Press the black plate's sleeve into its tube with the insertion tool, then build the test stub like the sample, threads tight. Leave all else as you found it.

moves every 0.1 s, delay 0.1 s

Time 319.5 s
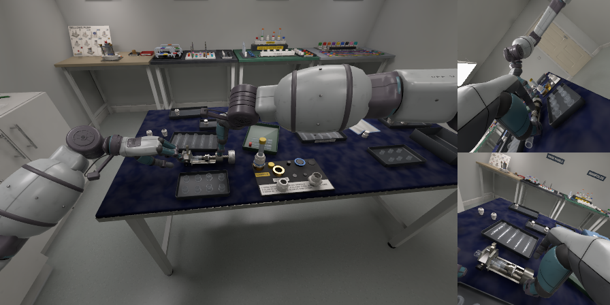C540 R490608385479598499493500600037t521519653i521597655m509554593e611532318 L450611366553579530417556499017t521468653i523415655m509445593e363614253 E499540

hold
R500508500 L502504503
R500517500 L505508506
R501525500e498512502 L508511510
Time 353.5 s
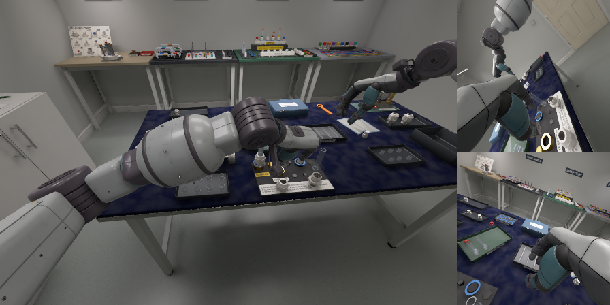C540 R607582398475597497490500600033t521531654i534585654m509585654e662533265 L550596354516592535408527472019t521470654i523415655m509446593e411590312 E499540

R459508494500509497500e495494509 L459526489482499477500
R458510492499510497500e494493511 L471527496484498477500e458531452
R458509491499510498500e493494513 L482527501486498480500e473524461
R459510489500509498500e492497515 L491526503491499487500
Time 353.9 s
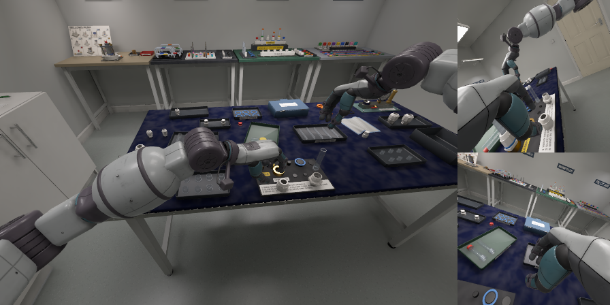C540 R588586394479598501506501600033t521531654i534585654m509585654e661531268 L533607348548587513423549460019t521470654i523415655m509446593e388605291 E499540

R460511488500509498500e490496517 L496523503495499493500
R459512487499509498500e488496520 L499515501498500497500
R459512487499509498500e486495522 L499507500
R460514486499510498500 L500502500
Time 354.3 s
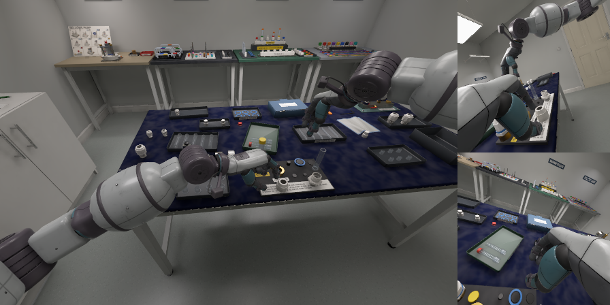C540 R570591389482598503519500598033t521531654i534585654m509585654e656529275 L532614348557582507428554456019t521470654i523415655m509446593e384611283 E499540

R461514485499510498500 L500501500
R463518484499511497500
R466522485499513497500e477500530
R469525486499514497500e474499531
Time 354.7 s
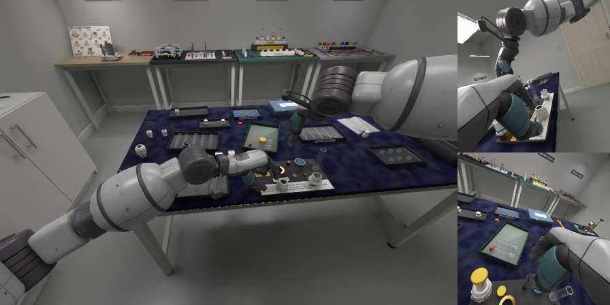C540 R555597383485599505533500594033t521531654i534585654m509585654e648529286 L531615348557582507428554456019t521470654i523415655m509446593e384611283 E499540

R474526487498513497500
R483525491498509498500
R491523495499505498500
R496516498
